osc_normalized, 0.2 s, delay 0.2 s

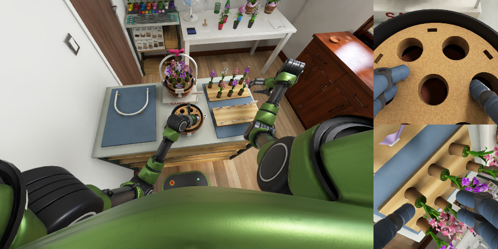R 612 -512 183, 48 44 -76, 32 72 62, 46, tips 0 -32 145, 12 31 147, -12 31 147. L 503 -68 101, 63 0 -78, -10 -99 -8, 70, tips 0 45 145, 12 -37 147, -12 -48 147. Base. Camera 96 -10 804, 45 -6 -89, -13 -99 0

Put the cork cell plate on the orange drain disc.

[0.000, 0.000, 0.000, 0.000, 0.000, 0.000, 0.27, 0.000, 0.000, 0.000, 0.000, 0.000, 0.000, 0.000, 0.000, 0.000, 0.000, 0.000, 0.000, 0.000, 0.000, 0.000, 0.11, 0.000, 0.000, 0.000, 0.000, -0.008, 0.000, 0.000, -0.006, -0.002, 0.000, 0.000, 0.000]
